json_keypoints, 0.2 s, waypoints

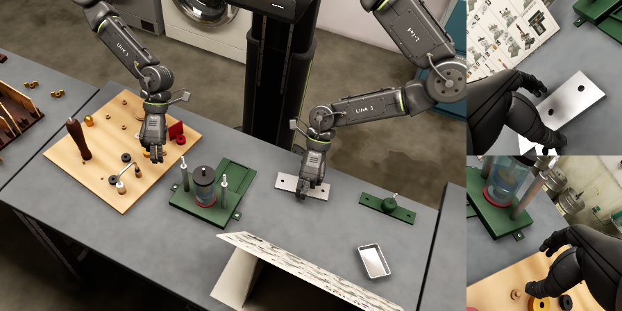R 438 -126 73, 0 0 -100, 94 34 0, 50, tips 13 8 104, 20 70 105, 5 70 105, -8 34 56, -18 33 50. L 323 256 21, 0 0 -100, -98 -18 0, 70, tips 13 2 104, 20 -80 105, 5 -80 105, -8 -34 56, -18 -33 50. Base. Camera 964 340 985, -53 -25 -81, -45 89 2
{"right": {"points": [437.7, -126.0, 193.1, 404.9, -138.2, 73.2, 470.6, -114.7, 73.1], "thumb": [12.9, 8.0, 104.4], "index": [20.0, 70.3, 105.4], "middle": [5.4, 70.5, 105.0], "ring": [-8.3, 33.7, 55.9], "little": [-18.0, 32.9, 50.2]}, "left": {"points": [323.2, 256.1, 141.2, 279.3, 248.2, 21.1, 367.2, 264.7, 21.2], "thumb": [12.6, 1.9, 104.4], "index": [19.9, -79.9, 105.3], "middle": [5.3, -80.5, 105.4], "ring": [-8.1, -33.5, 55.6], "little": [-17.7, -32.7, 50.1]}, "base": [0.0, 0.0, 0.000]}

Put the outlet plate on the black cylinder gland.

{"right": {"points": [437.7, -126.0, 193.0, 404.7, -138.3, 73.1, 470.8, -114.7, 73.0], "thumb": [13.0, 7.7, 104.4], "index": [19.9, 70.1, 105.4], "middle": [5.4, 71.1, 105.0], "ring": [-8.4, 33.7, 55.9], "little": [-17.9, 32.9, 50.3]}, "left": {"points": [322.7, 256.3, 131.6, 278.8, 248.5, 11.6, 366.7, 265.0, 11.6], "thumb": [12.7, 1.9, 104.4], "index": [19.8, -79.8, 105.2], "middle": [5.2, -80.7, 105.4], "ring": [-8.2, -33.5, 55.6], "little": [-17.8, -32.5, 49.3]}}
